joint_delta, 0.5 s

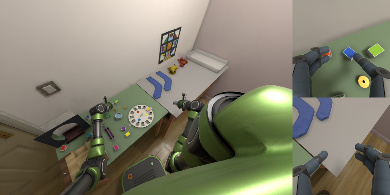R joints 54 -11 130 44 -94 61, 401 -499 942, 52 -48 -71, -51 -84 19, 60, tips 0 -39 145, 12 38 147, -12 38 147. L joints -11 17 81 30 -59 66, 723 81 851, 75 10 -66, -9 -96 -25, 52, tips 0 35 145, 12 -34 146, -12 -34 147. Torso joints 612. Base. Camera 101 -33 1610, 55 -27 -79, -43 -90 0

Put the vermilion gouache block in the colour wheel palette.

R500500500500500500499t500500500i500500500m500500500 L521530428420606596501t500499499i500500500m500500500 B500500500
